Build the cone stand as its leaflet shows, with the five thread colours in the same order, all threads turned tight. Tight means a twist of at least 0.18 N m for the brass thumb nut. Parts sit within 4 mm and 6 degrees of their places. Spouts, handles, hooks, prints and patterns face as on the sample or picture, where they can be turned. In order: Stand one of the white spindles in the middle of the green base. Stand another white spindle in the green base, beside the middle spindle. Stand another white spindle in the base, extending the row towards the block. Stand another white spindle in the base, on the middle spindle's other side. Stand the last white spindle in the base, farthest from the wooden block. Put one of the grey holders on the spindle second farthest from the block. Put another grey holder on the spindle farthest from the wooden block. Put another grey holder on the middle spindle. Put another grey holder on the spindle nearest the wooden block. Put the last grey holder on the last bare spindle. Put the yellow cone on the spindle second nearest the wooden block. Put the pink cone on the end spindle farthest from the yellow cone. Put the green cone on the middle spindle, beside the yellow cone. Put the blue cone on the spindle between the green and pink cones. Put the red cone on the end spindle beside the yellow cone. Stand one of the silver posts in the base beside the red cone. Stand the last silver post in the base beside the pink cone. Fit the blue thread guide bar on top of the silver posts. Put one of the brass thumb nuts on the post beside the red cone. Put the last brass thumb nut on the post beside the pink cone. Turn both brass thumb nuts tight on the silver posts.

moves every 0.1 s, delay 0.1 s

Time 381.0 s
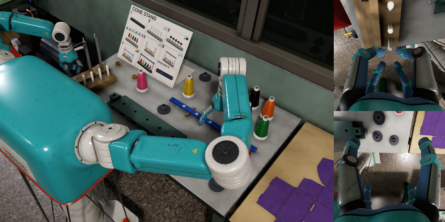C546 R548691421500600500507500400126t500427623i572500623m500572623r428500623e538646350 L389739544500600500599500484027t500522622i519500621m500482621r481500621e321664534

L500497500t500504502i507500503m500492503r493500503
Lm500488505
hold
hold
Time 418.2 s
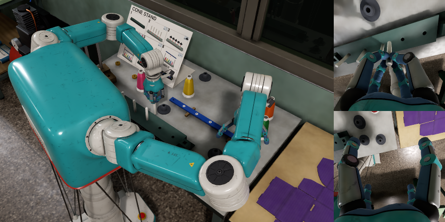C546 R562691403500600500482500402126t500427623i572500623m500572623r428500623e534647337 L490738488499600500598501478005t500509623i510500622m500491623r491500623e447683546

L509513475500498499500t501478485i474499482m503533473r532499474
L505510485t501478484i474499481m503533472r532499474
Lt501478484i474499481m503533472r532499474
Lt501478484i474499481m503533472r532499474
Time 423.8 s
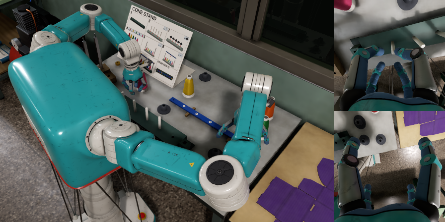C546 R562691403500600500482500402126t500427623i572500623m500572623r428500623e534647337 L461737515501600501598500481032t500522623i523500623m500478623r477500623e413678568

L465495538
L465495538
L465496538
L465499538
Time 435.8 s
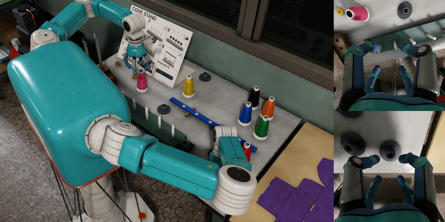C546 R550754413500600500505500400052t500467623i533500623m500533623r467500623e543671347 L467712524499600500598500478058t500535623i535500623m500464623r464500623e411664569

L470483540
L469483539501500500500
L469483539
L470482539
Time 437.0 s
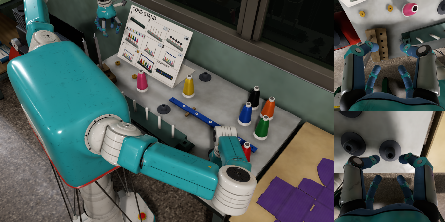C546 R550754413500600500505500400052t500467623i533500623m500533623r467500623e543671347 L437696563500600500598500478058t500535623i535500623m500464623r464500623e365650566

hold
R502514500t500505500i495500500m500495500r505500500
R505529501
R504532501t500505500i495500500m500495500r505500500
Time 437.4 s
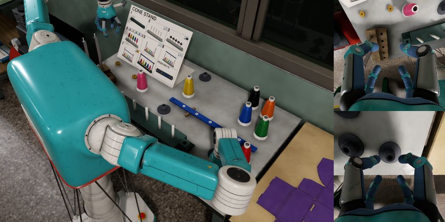C546 R551760413500600500505500400046t500471623i530500623m500530623r470500623e544675349 L437696563500600500598500478058t500535623i535500623m500464623r464500623e365650566

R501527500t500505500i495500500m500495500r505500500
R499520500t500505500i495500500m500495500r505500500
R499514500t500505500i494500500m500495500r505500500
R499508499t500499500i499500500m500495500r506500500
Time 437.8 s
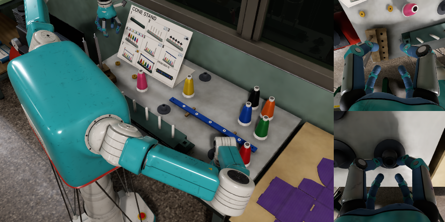C546 R552770413500600500505500400036t500475623i527500624m500524623r476500623e544681351 L437696563500600500598500478058t500535623i535500623m500464623r464500623e365650566

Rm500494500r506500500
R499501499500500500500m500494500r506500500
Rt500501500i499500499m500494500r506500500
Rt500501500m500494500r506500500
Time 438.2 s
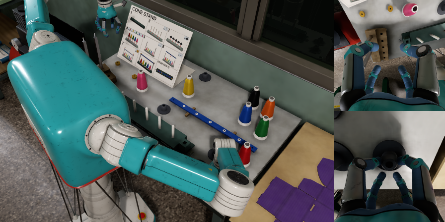C546 R552771413500600500505500400032t500473623i527500624m500518624r482500624e544681351 L437696563500600500598500478058t500535623i535500623m500464623r464500623e365650566

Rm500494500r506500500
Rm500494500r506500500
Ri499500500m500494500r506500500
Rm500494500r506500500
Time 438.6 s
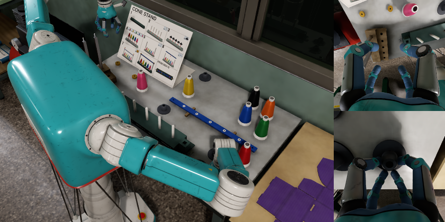C546 R552771413500600500505500400025t500473624i528500623m500512624r489500624e544681351 L437696563500600500598500478058t500535623i535500623m500464623r464500623e365650566

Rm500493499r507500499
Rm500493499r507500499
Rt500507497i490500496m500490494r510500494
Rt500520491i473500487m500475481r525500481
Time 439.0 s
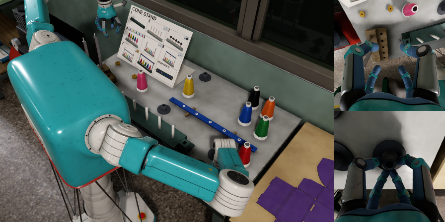C546 R552771413500600500505500400020t500474623i527500623m500507624r494500624e544681351 L437696563500600500598500478058t500535623i535500623m500464623r464500623e365650566

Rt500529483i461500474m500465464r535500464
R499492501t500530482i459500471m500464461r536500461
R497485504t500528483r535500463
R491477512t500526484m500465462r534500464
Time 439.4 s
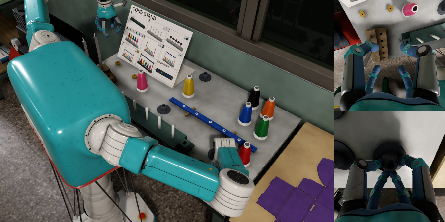C546 R551768414500600500505500400013t500479621i527500623m500505622r497500621e544680351 L437696563500600500598500478058t500535623i535500623m500464623r464500623e365650566

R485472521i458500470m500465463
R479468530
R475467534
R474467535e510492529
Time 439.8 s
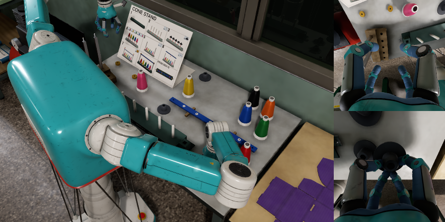C546 R543755426500600500505500400013t500479621i527500623m500505622r497500621e547677358 L437696563500600500598500478058t500535623i535500623m500464623r464500623e365650566

R473468535e509494534
R471470535e508496535
R468474536500500500500t500525485i458501470
R466482537i458502470
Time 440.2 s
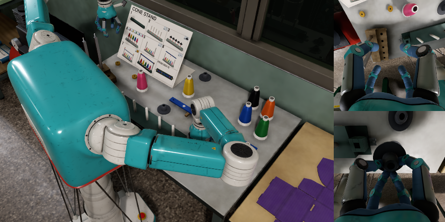C546 R530743442500600500505500400013t500479621i527500623m500505622r497500621e550675374 L437696563500600500598500478058t500535623i535500623m500464623r464500623e365650566

R464489539i458502469
R463494539i458502469
R463496539i458502469
R464498540i458502469
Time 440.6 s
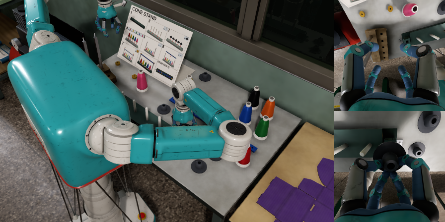C546 R514740459500600500505500400013t500479621i527500623m500505622r497500621e549679396 L437696563500600500598500478058t500535623i535500623m500464623r464500623e365650566

R464500540i458502469
R465501538i458503469
R467502536i458503469
R474505528i458503469 L499498499
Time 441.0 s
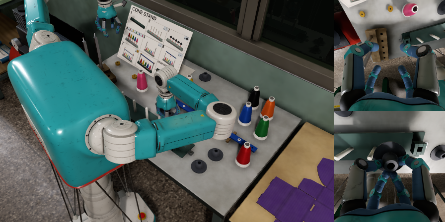C546 R499741476499600500505500400013t500479621i527500623m500505622r497500621e541682418 L437696563500600500598500478058t500535623i535500623m500464623r464500623e365650566

R482506518i458503469
R491504509501500499500i458503469
Ri458503469
Rt501524486i458504469
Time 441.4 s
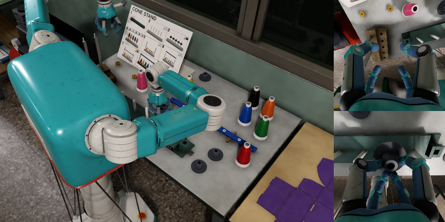C546 R494743481500600500505500400013t500479621i527500623m500505622r497500621e537683424 L437696563500600500598500478058t500535623i535500623m500464623r464500623e365650566

Rt501524486i458504469
Rt501524486i458504469
Ri458504468
R498499498i458504468
R497499497499500500500t501524486i458504468
R496499496498500499500t501524486i458504468
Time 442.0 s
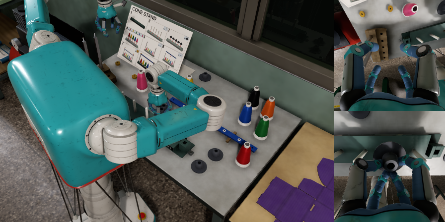C546 R493743481500600500505500400013t500479621i527500623m500505622r497500621e537684424 L437696563500600500598500478058t500535623i535500623m500464623r464500623e365650566

R496499496t501524486i458504468
R496499496499500499500t501524486i458504468
R496500496499500499500t501524486i458505468
R496501497t501524487i458505468
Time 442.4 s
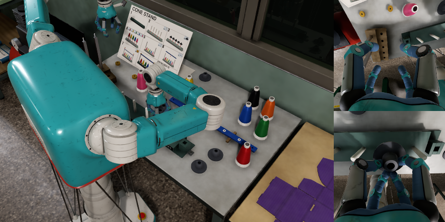C546 R492743479502600498505498400013t500479621i527500623m500505622r497500621e536683425 L437696563500600500598500478058t500535623i535500623m500464623r464500623e365650566

R497502498500500499500t501524487i458505468
R498503499t501523487i458505468
R499504499t501523486i458505467
R500504499t501523486i458505467
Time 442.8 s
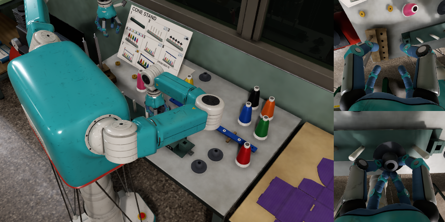C546 R491745478502600498505498400013t500479622i527500623m500505622r497500621e536684425 L437696563500600500598500478058t500535623i535500623m500464623r464500623e365650566

R500504500t501523487i458505468
R500503500t501523487i458505468
Rt501523487i457505467
Rt501523487i457505467
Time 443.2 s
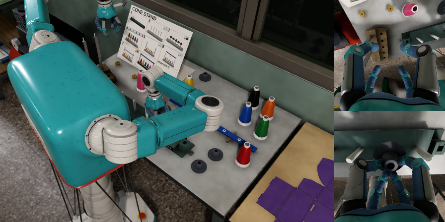C546 R491747478502600498505498400013t500479622i527500623m500505622r497500621e536685425 L437696563500600500598500478058t500535623i535500623m500464623r464500623e365650566

Rt501523487i457505467
Rt501523487i457505467
R499505500t501522487i457505467
R499517500t501522488i457505467
R499526499t501522488i457506467
R499529499t501522488i457506467
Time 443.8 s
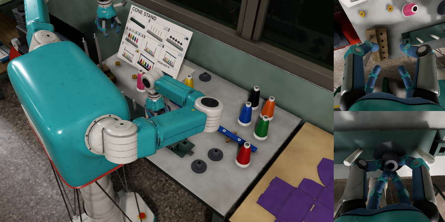C546 R491752479502600498504498400013t500479622i526500623m500505622r497500621e535689424 L437696563500600500598500478058t500535623i535500623m500464623r464500623e365650566

R499524500t501522488i457506467
R499516499t501522488i457506467
R499510499t501522488i457506467
R499508499t501522488i457506466
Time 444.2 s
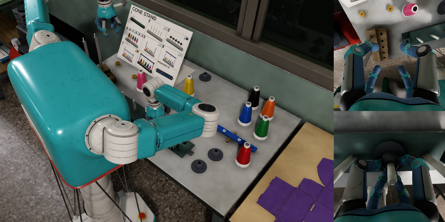C546 R491762478502600498505497400013t500479622i526500623m500505622r497500621e533694424 L437696563500600500598500478058t500535623i535500623m500464623r464500623e365650566

R500505500t501522488i457506466
R500502500t501522488i457506466
Rt501522488i458506466
Rt501522488i458506466
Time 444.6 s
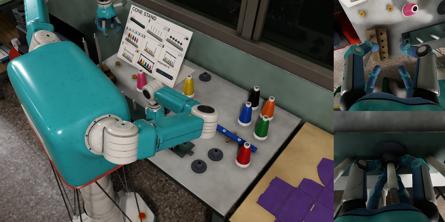C546 R491764478503600498505498400013t500479622i526500623m500505622r497500621e533694424 L437696563500600500598500478058t500535623i535500623m500464623r464500623e365650566

Rt501521488i458506466
Rt501511495i474502487m500478484r520500484
Rt500501500i499500500m500499500r501500500
Rt500499500i501500500m500501500r499500500
Rt500498500i502500500m500502499r498500500
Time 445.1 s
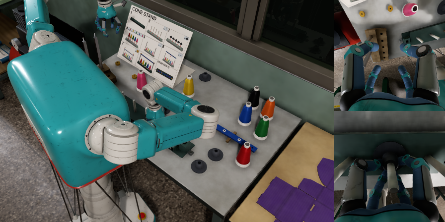C546 R491764478503600498505498400017t500477622i529500623m500508624r494500622e533694424 L437696563500600500598500478058t500535623i535500623m500464623r464500623e365650566

Rt500497500i503500500m500502499r498500499
R500499500t500491501i507500500m500510500r489500500
R500491500t500485501i512500500m500523500r476500501
R499477500t500486501i509500500r477500501
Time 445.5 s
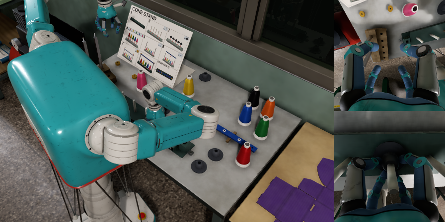C546 R491763478502600498505498400035t500468623i535500623m500517623r485500622e533694424 L437696563500600500598500478058t500535623i535500623m500464623r464500623e365650566

R500464499t500495500i503500500r483500501
R500457499t500503500i497500500
R503457496t500506500i494500500
R509464491i494500500m500502500
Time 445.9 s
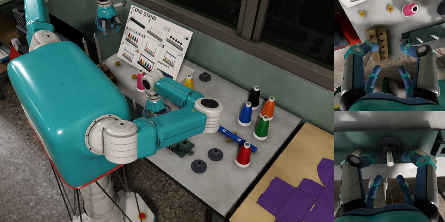C546 R492746478503600498505498400053t500465623i537500623m500532623r468500623e536685424 L437696563500600500598500478058t500535623i535500623m500464623r464500623e365650566

R519472483
R528479474500500501500
R533489467
R533499465500499501500
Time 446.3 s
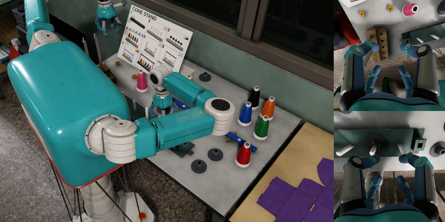C546 R503737468502600498505498400052t500467623i533500623m500533623r468500623e545679411 L437696563500600500598500478058t500535623i535500623m500464623r464500623e365650566

R533506465
R532512465
R531515465501500501500
R531517465
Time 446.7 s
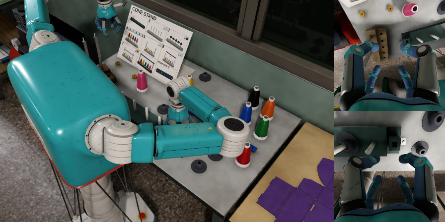C546 R518742452501600499506499400052t500467623i533500623m500533623r468500623e550679389 L437696563500600500598500478058t500535623i535500623m500464623r464500623e365650566

R531518466
R530519467
R528517470501500500500
R524513476
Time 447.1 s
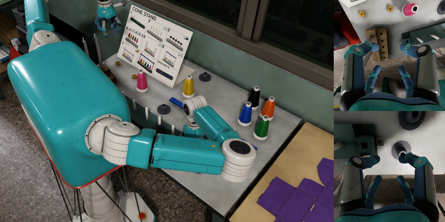C546 R531750438500600500506500400052t500467623i533500623m500533623r468500623e550680371 L437696563500600500598500478058t500535623i535500623m500464623r464500623e365650566

R516508484500500500500
R507503493
hold
hold
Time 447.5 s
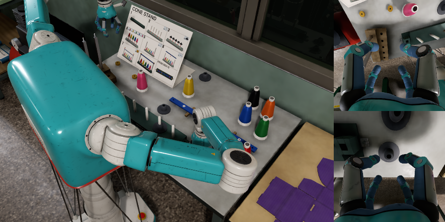C546 R536753434500600500506500400052t500467623i533500623m500533623r468500623e549679366 L437696563500600500598500478058t500535623i535500623m500464623r464500623e365650566

hold
R499514500t500505500i495500500m500496500r505500500e500505503
R499530501
R499533501t500505500i495500500m500496500r505500500
R500528500t500505500i495500500m500496500r505500500
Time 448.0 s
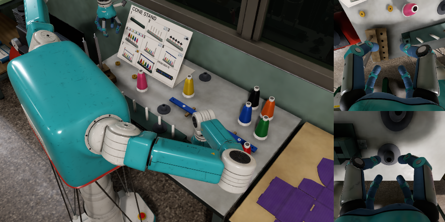C546 R536762435500600500506500400045t500471623i529500623m500530623r472500623e548684368 L437696563500600500598500478058t500535623i535500623m500464623r464500623e365650566

R499521499t500505500i495500500m500496500r505500500
R499514500t500505500i495500500m500496500r505500500
R500507500t500505500i495500500m500496500r505500500
Rt500505500i495500500m500496500r505500500
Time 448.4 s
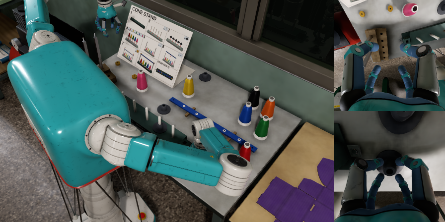C546 R536770435500600500506500400035t500477623i524500623m500526623r477500623e547689369 L437696563500600500598500478058t500535623i535500623m500464623r464500623e365650566

Rt500505500i495500500m500496500r505500500
R499499499t500505500i495500500m500496500r506500500
Rt500505500i494500500m500496500r506500500
Rt500501500i498500499m500499500r502500499
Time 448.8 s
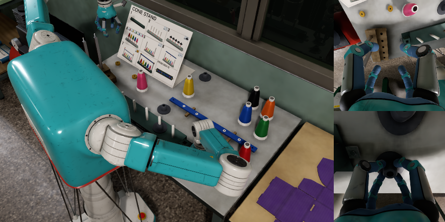C546 R536771435500600500506500400026t500482624i520500624m500522623r481500624e547689369 L437696563500600500598500478058t500535623i535500623m500464623r464500623e365650566

Rt500512494i481500490m500483492r519500490
Rt500523485i467500476m500468479r533500476
R500500500t500529477i460500465m500460468r540500464
R499499500t500528478m500462469r539500465
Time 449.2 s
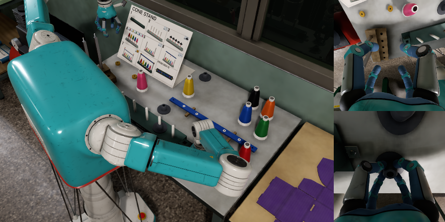C546 R536771435500600500506500400022t500485622i518500622m500520622r483500623e547689369 L437696563500600500598500478058t500535623i535500623m500464623r464500623e365650566

R499497500t500527480i461500467m500462470r539500467
R499491500
R499484501
R496474505
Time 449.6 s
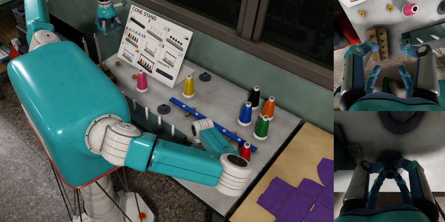C546 R535768435500600500506500400021t500485622i518500622m500520622r483500622e548687369 L437696563500600500598500478058t500535623i535500623m500464623r464500623e365650566

R491466511
R486460517
R482456522
R479457526
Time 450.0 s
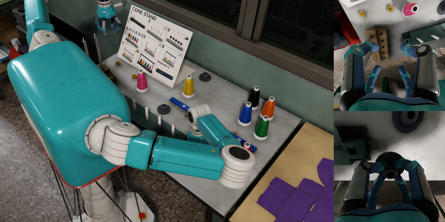C546 R530751442500600500506500400021t500485622i518500622m500520622r483500622e550681374 L437696563500600500598500478058t500535623i535500623m500464623r464500623e365650566

R476460529e504485533
R473465532e501487541
R471472535e498492545
R471486536e494499547
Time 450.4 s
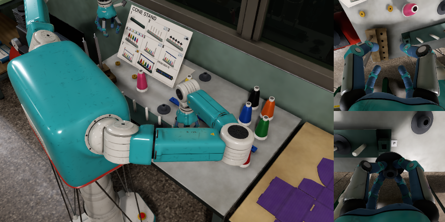C546 R518736456500600500506500400021t500485622i518500622m500520622r483500622e550676392 L437696563500600500598500478058t500535623i535500623m500464623r464500623e365650566

R473499534
R480512526
R487519517
R494514508
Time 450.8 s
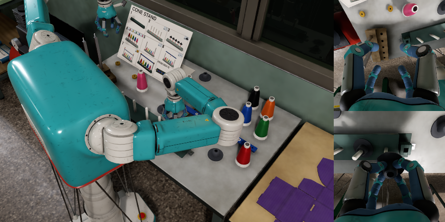C546 R509741468500600500506500400021t500485622i518500622m500520622r483500622e546680406 L437696563500600500598500478058t500535623i535500623m500464623r464500623e365650566

hold
R499499500
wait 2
R499500500
R499502500
